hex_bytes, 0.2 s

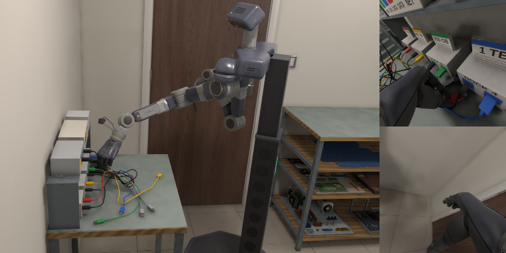R 33 700 2129, 0 100 0, -95 0 30, 96, tips 15 -12 123, 21 106 124, 4 106 125, -13 107 122, -28 104 102. L -336 813 1533, -24 97 8, 30 0 95, 0, tips 10 -43 124, 18 -50 125, 6 -44 65, -10 -41 58, -21 -41 53. Base. Camera 834, 3 36 93, 100 -8 0

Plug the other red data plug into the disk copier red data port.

800800800800800800000800800800800800800800800800800800800800800800800800800800800800FFF7FF7DD7FD8018247F680080B8357F480282B80180681D800800800
